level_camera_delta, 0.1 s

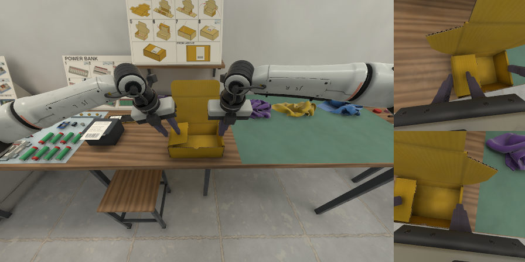R 99 367 389, 0 96 29, 100 0 1, 0. L -101 364 385, 22 93 30, 97 -23 2, 41. Base. Head 0 43. Camera 456, 0 68 73, 100 0 0

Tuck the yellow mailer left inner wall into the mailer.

R500505501500500500500 L503531500499500515501 B500500500
